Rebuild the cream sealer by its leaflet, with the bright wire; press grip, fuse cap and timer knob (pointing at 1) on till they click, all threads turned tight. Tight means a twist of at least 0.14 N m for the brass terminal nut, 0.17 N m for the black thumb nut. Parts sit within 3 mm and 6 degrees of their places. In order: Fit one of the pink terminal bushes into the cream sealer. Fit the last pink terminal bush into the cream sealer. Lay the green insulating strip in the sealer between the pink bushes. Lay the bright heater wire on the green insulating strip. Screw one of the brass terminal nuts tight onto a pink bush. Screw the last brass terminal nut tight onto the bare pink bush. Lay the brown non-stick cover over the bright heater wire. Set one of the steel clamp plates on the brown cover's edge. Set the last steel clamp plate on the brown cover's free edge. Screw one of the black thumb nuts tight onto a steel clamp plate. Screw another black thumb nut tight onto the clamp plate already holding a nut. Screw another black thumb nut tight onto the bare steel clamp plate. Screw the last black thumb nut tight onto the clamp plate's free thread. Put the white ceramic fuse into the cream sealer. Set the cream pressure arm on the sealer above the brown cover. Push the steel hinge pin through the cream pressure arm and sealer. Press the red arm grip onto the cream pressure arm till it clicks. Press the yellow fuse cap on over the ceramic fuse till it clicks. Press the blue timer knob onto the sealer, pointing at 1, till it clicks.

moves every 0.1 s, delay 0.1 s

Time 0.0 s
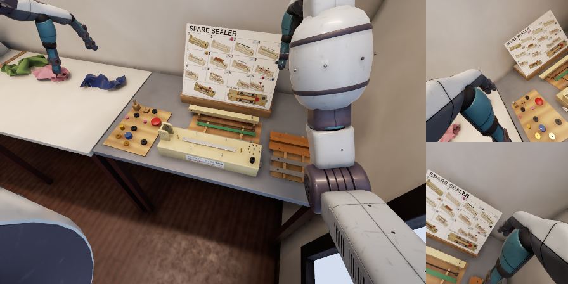C553 R555580388500600500535500594119t521486652i530630654m506630655e571612294 L396584390500600501465500406119t521513652i530370654m506370654e351598284 E520553

hold
B500501500
B500504501
B500508501
B500512502
B500516502
B500519503
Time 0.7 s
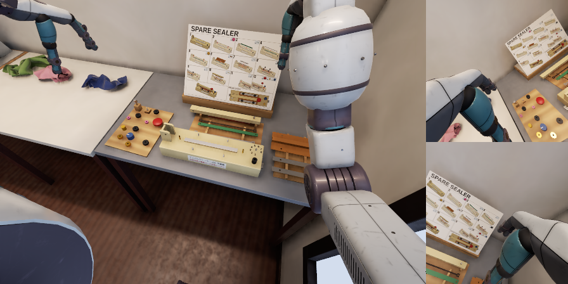C553 R555580388500600500535500594119t521486652i530630654m506630655e571612294 L396583390499600501465500406119t521513652i530370654m506370654e351598284 E520553

B500523504
B500526505
B500530505
B500532505
B500535506
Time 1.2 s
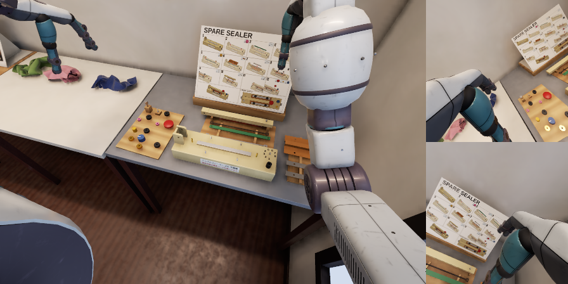C553 R555580388500600500535500594119t521486652i530630654m506630655e571612294 L396583390499600501465500406119t521513652i530370654m506370654e351598284 E520553

B500537506
B500539506
B500540506
B500541507
B500542507
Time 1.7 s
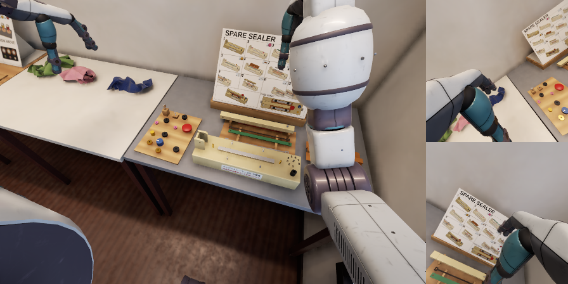C553 R555580388500600500535500594119t521486652i530630654m506630655e571612294 L396584390499600501465500406119t521513652i530370654m506370654e351598284 E520553

B500542507
B500542507
B500541507
B500540507
B500539507
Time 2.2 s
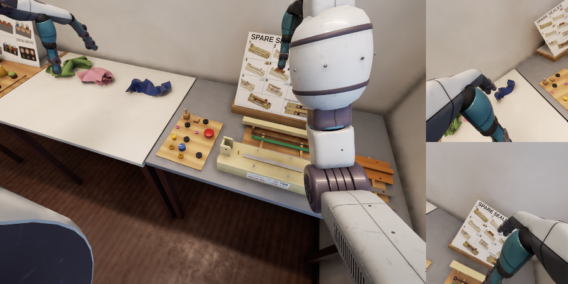C553 R555580388500600500535500594119t521486652i530630654m506630655e569612295 L396584390500600501465500406119t521513652i530370654m506370654e349598284 E520553

B500537506
B500535505
B500533505
B500530505
B500527505
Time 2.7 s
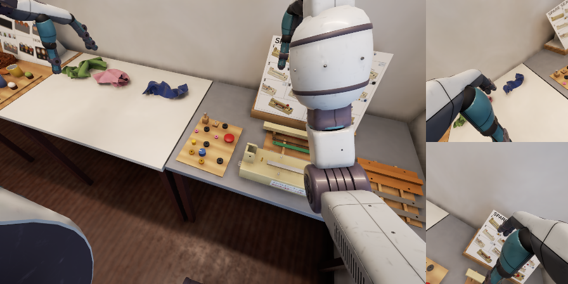C553 R555580388500600500535500594119t521486652i530630654m506630655e572612294 L396584390500600501465500406119t521513652i530370654m506370654e352598284 E520553

B500524504
B500520503
B500516503
B500512502
B500509502
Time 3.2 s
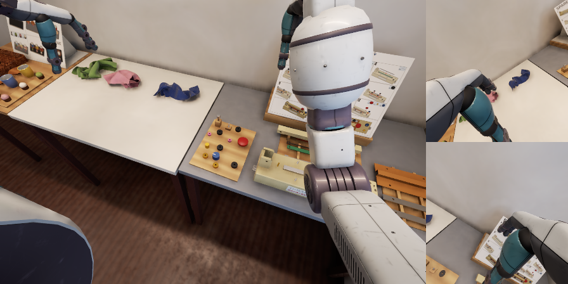C553 R555580388500600500535500594119t521486652i530630654m506630655e571612294 L396584390500600501465501406119t521513652i530370654m506370654e351598284 E520553

hold
hold
hold
hold
E490499
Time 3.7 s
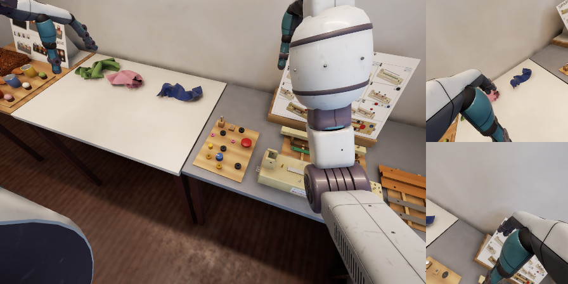C553 R555580388500600500535500594119t521486652i530630654m506630655e572612294 L396584390500600501465500406119t521513652i530370654m506370654e352598284 E520553

E465497
E431493
E397490
E375488
E370487
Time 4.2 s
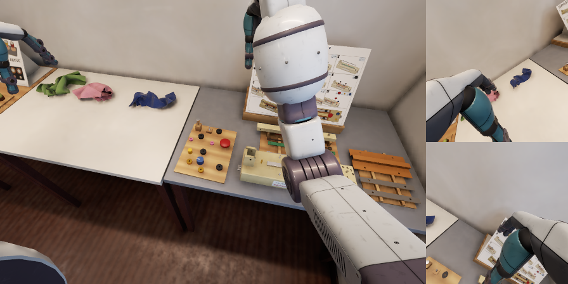C552 R521581396500600500515500599119t521486652i530630654m506630655e556612307 L365584365499600501485500401119t521513652i530370654m506370654e343598252 E508552

E385489
E416492
hold
hold
hold
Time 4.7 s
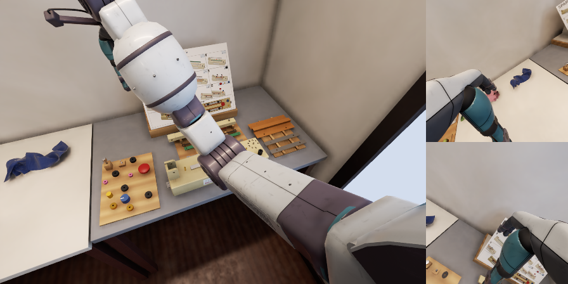C549 R434582383500600500464500593119t521486652i530630654m506630655e509613324 L314585279499600500536500407119t521513652i530370654m506370654e351600170 E479549

hold
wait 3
Lm500501500
Li497500500m500518500
Li494500500m500549485
Li493500499m502566457
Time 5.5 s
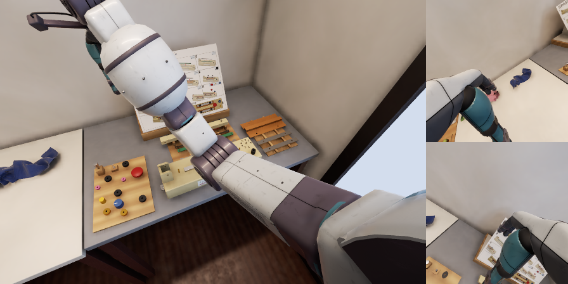C549 R427582380500600500460500591119t521486652i530630654m506630655e505614324 L312585270499600500540500408119t521514652i530370654m506371655e354600163 E476548

Li495500499m503553443
Lm503525456
hold
Lm500501494
hold
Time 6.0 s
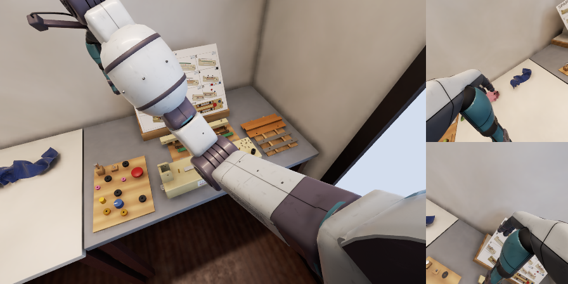C549 R427582380500600500460500591119t521486652i530630654m506630655e505614324 L312585270499600500540500408085t521514652i522371653m509445595e354600163 E476548

hold
R504497500e505498505 L504500503500501500500t500498501i499509502
R509495501e511496509 L508502507500503500500t500495501i499513502
R519497503e524497514 L514507512500507500500t500492501i500514501
R528503504500501500500e539500518 L519514516500512500500t500489501i500512500
R538510504e554502521 L524520519500516500500t500488501i500510500
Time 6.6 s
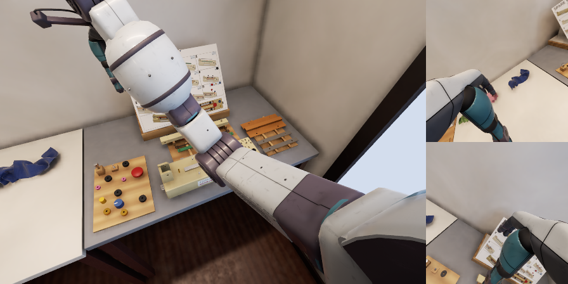C549 R431581380500600500460499591119t521486652i530630654m506630655e509613327 L315586273499600500536501407075t521510653i521384655m508445593e354600164 E476548

R544513505e565501523 L525522521500518500500i500510497
R549515505499501500500e573499521 L525522521500519499500t500495499i501511492
R552516505499502500500e566504511 L523522520500519499500t500494499i502510486
R554517505499502501500e556512499 L521520518501519499500t500491499i503509484
R553518504499502501500 L520520517500520500500t500492498i502508489
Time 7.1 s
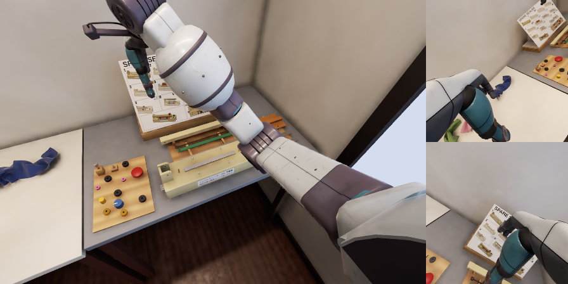C549 R450586382500600501461499592119t521486652i530630654m506630655e540613336 L326596282499600500509500400053t522497654i522401649m508445593e355603167 E476548

R553518505499502500500 L519519516500520500500t501491492i502509495
R553516506499502499500 L519517517500519500500t502489484i501510499
R554517506499502499500e549511487 L519518516500519499500t502489482i501505500
R553518505500502500500e565500491 L519518516500519499500t501490488i501505500
R553517505500502500500e578487493 L518517515500520499500t500491495i500502500
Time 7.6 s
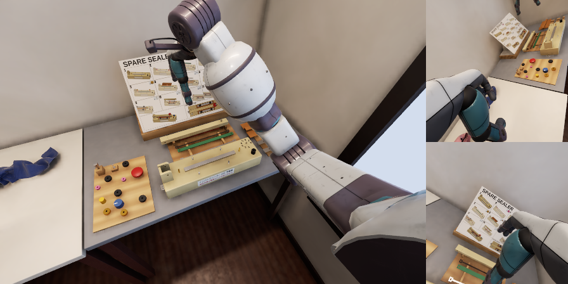C549 R479596384500600500465500594119t521486652i530630654m506630655e564621330 L337606291499600500472500404027t524478638i526416635m508445593e355605173 E476548

R554517505500502500500e573487489 L518516515500520500500t500491499i500502500
R554516505500502500500e560495481 L518515515500519500500
R553519505499503500500 L518517515500519499500
R552517505 L516517515500519499500
R552517506500502500500 L516516515500519500500t500499500
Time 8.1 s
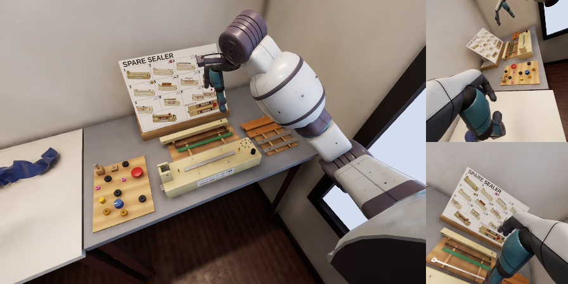C549 R503604386500600500467500595119t521486652i530630654m506630655e597619322 L345614298499600500444500417015t524467634i526418635m508446593e354608183 E476548

R553518505500502500500 L517516515500519500500
R554517505500502500500 L518515514500520500500t500499499
R554517505500502499500 L517515514500520500500t500499499i500504499m500500498
R553517505500502499500 L517516515500519500500i500501500m500500499
R552517505500502499500 L517516515499519500500i500499500e500498524
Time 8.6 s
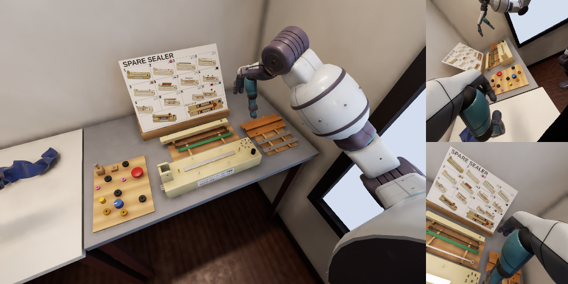C549 R530612389499600500471500596119t521486652i530630654m506630655e620618307 L354622305500600501420500441013t524465633i526419635m508446593e355611195 E476548

R551516505500502500500 L517517515499519500500m500500501e496492522
R547515504 L516516515500519500500e497493523
R541515503 L517517514500519500500e499495524
R534511503500501500500 L518516515500520500500e498492524
R528508503 L518516516500520500500e497489524
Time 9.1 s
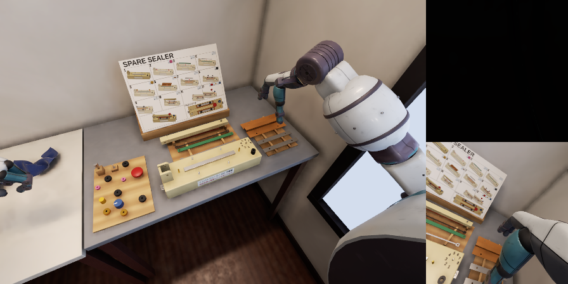C549 R556621391500600500473500596119t521486652i530630654m506630655e635615291 L363631314500600500403500474012t524465633i526418635m508446593e355609207 E476548

R521508502 L518519516500519500500e498490525
R515506502 L518518516500519500500e498490526
R508503501 L519517516500519500500e498486527
L519518516500519500500e499486528
R500499500 L519518518500519500500e502488530
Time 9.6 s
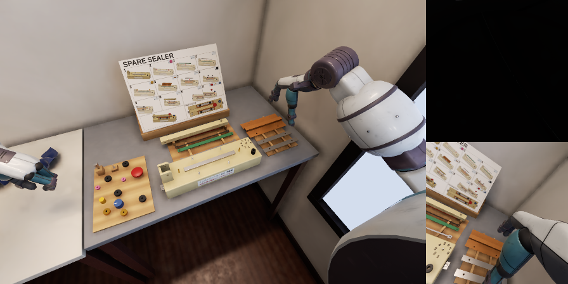C549 R566625392500600500474500597119t521486652i530630654m506630655e639615284 L373640321500600500400500508012t524465633i526418635m508446593e354603220 E476548

L521520518500519499500e504491532
L522521519500519500500e507493534
L523520520500519500500e508491535
L524522520500519500500e511492536
L524523520500518500500e511491536
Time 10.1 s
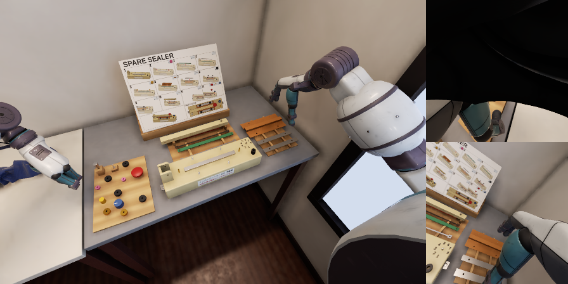C549 R567624392500600500474500597119t521486652i530630654m506630655e639615285 L382649330500600500407500538012t524465633i526418635m508446593e357599237 E476548

L523520519500514500500e513495531
L519518516500510501500
L514513512
L510509509501502500500
L506505505
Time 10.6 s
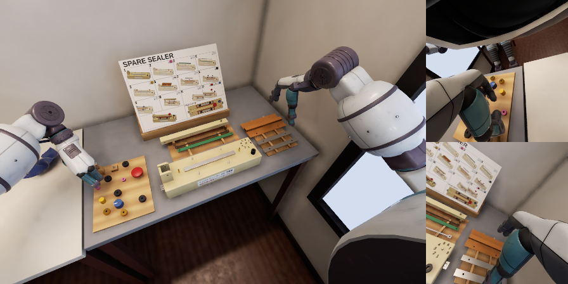C549 R566624392500600500474500597119t521486652i530630654m506630655e639615284 L393660339500600499420500560012t524465633i526418635m508446593e363597251 E476548

hold
hold
hold
L498504496
L496509493
